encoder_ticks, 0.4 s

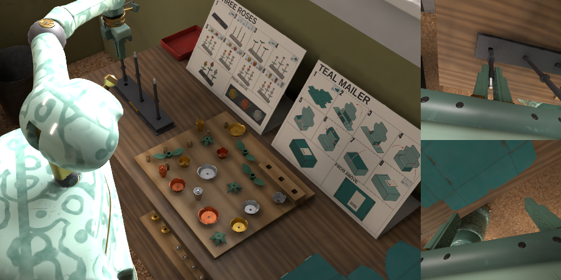R joints 95 57 -77 92 131 -124 77, 521 -355 226, 0 0 -100, 0 -100 0, 110. L joints 76 97 -79 54 129 -97 6, 263 771 155, 1 0 -100, 32 -95 0, 9. Torso joints 295. Base. Camera 161 -558 1127, 20 65 -73, 95 -30 -1
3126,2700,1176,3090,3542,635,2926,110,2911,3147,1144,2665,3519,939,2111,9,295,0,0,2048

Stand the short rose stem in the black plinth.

3126,2700,1176,3089,3542,635,2926,110,2909,3139,1143,2652,3524,936,2111,0,295,0,0,2048
